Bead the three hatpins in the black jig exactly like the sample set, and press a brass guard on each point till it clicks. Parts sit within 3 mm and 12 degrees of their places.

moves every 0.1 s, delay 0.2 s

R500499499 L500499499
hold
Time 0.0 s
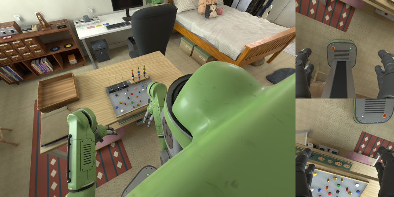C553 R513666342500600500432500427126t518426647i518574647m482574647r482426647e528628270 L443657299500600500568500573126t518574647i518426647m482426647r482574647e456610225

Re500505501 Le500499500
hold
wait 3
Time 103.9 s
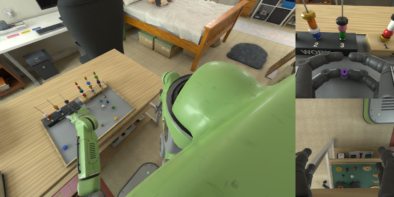C553 R531664358500600500431500427126t518426647i518574647m482574647r482426647e527623284 L393654344437551559568500573008t518513629i518490629m482487630r482513630e452632233

L497453500
L494449502
L491448505
L489449507e490484522
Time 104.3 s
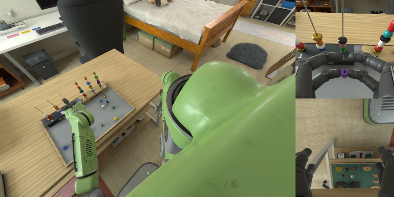C553 R531664358500600500431500427126t518426647i518574647m482574647r482426647e527623284 L393640344437550559568500573008t518513629i518490629m482487630r482513630e451629236

L486456509e489483523
L484463510e488482521
L486478509e490486515
L490492507500501500500e493493509
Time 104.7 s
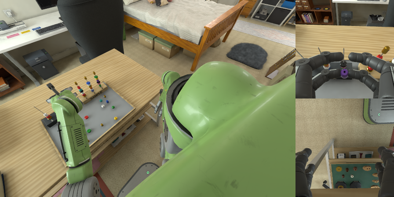C553 R531663358500600500431500427126t518426647i518574647m482574647r482426647e527623284 L387617349437551559568500573008t518513629i518490629m482487630r482513630e446619247

L494498503e496498504
Le499500501
hold
hold
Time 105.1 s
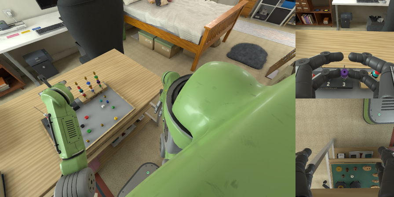C553 R531663358500600500431500427126t518426647i518574647m482574647r482426647e527623284 L383613352437551559569501572008t518513629i518490629m482487630r482513630e444617250

hold
L496499503
L491500507
L490500508
L491501507
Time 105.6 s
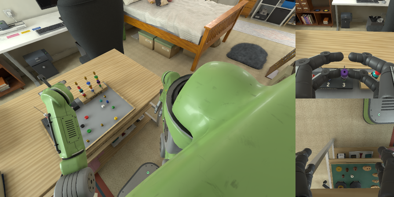C553 R531663358500600500431500427126t518426647i518574647m482574647r482426647e527623284 L382613352437551559569501572008t518513629i518490629m482487630r482513630e444617250

L494501504
L498502501
L499502499
L500503499
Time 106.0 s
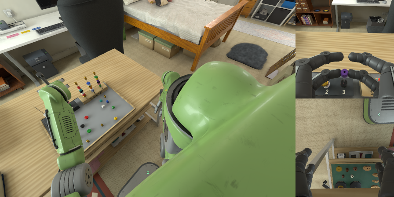C553 R531663358500600500431500427126t518426647i518574647m482574647r482426647e527623284 L379614356437551559569501573008t518513629i518490629m482487630r482513630e442615253

L500503499
L500504499501500501500
L500512498502500502500
L501522497504500504500
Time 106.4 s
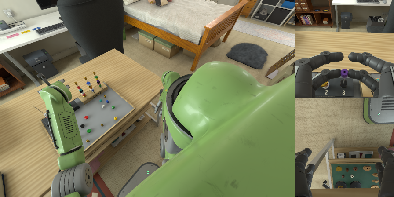C553 R531663358500600500431500427126t518426647i518574647m482574647r482426647e527623284 L378615356437551559569501572008t518513629i518490629m482487630r482513630e442616253

L501531498
L500534498
L500527499
L500518499
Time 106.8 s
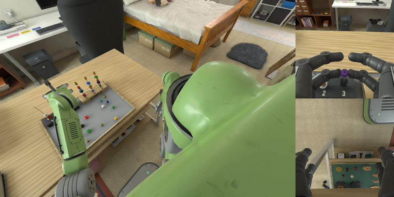C553 R531663358500600500431500427126t518426647i518574647m482574647r482426647e527623284 L378626356435546561569500573008t518513629i518490629m482487630r482513630e444622248

L501508498
L501502498
hold
hold
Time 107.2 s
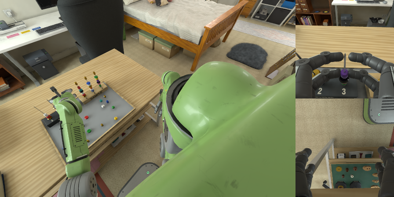C553 R531663358500600500431500427126t518426647i518574647m482574647r482426647e527623284 L379633356435546561569501573008t518513629i518490629m482487630r482513630e444623247

L502499497
L505499494t500503501i500496501m500501499r500500499
L514499486500501500500t500508502i500489502m500493500r500507500
L523500476501503500500t500512503i500485502m500488501r500512501
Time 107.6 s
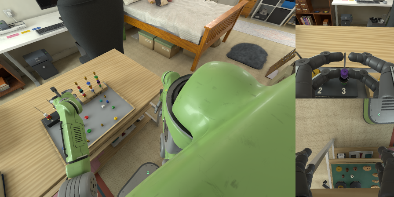C553 R531663358500600500431500427126t518426647i518574647m482574647r482426647e527623284 L379633356435546561569500573008t518513629i518490629m482487630r482513630e444623247

L529503467501508501500t500510502m500488501r500512501
L532508461501512501500m500492500
L532514459502515501500i500497500
L530518460503516502500t500500499
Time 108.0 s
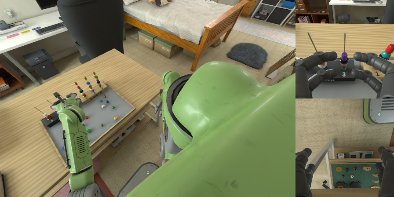C553 R531664358500600500431500427126t518426647i518574647m482574647r482426647e527623284 L388634346439545565573500568031t518524632i518477631m482478631r482523631e449629235

L526522465502514502500
L520524472501511501500
L512521482501506500500
L505515491501502500500
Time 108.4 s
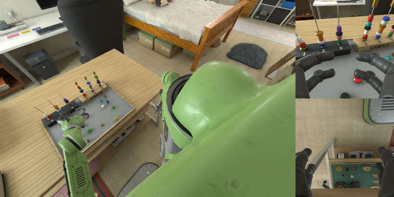C553 R531663358500600500431500427126t518426647i518574647m482574647r482426647e527623285 L401641331454542578586501551036t518526631i518474631m482474630r482526631e456636212

L502508497
L500502499
hold
hold
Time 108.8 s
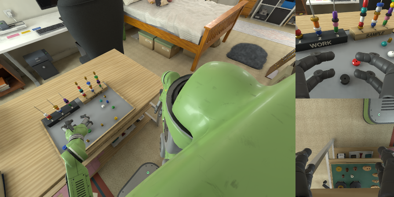C553 R531663358500600500431500427126t518426647i518574647m482574647r482426647e527623285 L405648326458541581589500546036t518526631i518474631m482474630r482526631e459637205

L501508499t500496500i500503500m500503500r500497500
L501516499t500491500i500509500m500508500r500492500
L501517499t500494500i500506500m500506500r500494500
L500512499t500499499i500503498m500503499r500497499
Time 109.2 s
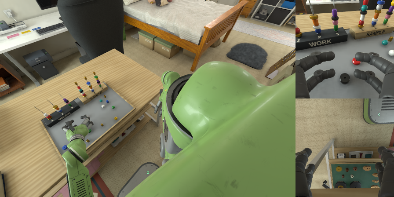C553 R531663358500600500431500427126t518426647i518574647m482574647r482426647e527623285 L405651326458541581589500546032t518524631i518476631m482475630r482525631e459637205

L500506499t500502500i500502500m500502500r500498500
Lt500499500i500505500m500505500r500495500
Lt500497501i500504501m500504501
Lt500495500i500504500m500505500r500495500
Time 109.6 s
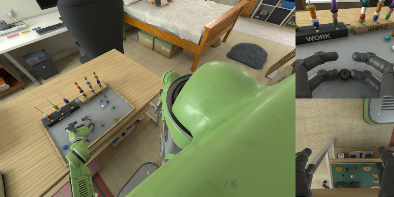C553 R531663358500600500431500427126t518426647i518574647m482574647r482426647e527623285 L405655326458541581589500546023t518521630i518481630m482480630r482520630e459638204

Lt500496500m500499500r500501500
L500501499t500500499i500502499m500503498r500497498
Lt500500498i500504498m500505497r500495497
hold
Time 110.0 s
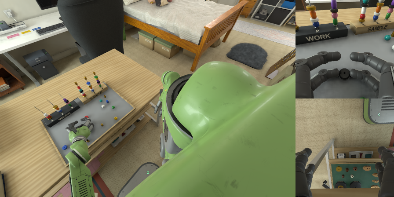C553 R531663358500600500431500427126t518426647i518574647m482574647r482426647e527623285 L405655326458541581589500546014t518516631i518486631m482482631r482518631e459638204

Lt500499499m500506498r500494498
L500499499t500499500i500502499
L500496499
L500487499i500501500
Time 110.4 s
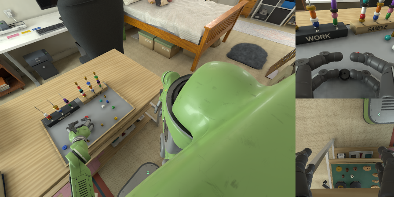C553 R531663358500600500431500427126t518426647i518574647m482574647r482426647e527623285 L405655326458541581589500546011t518516629i518489629m482483630r482518630e459638204

L499476499
L494465498500497500500
L487456497500494500500
L479453497500492500500
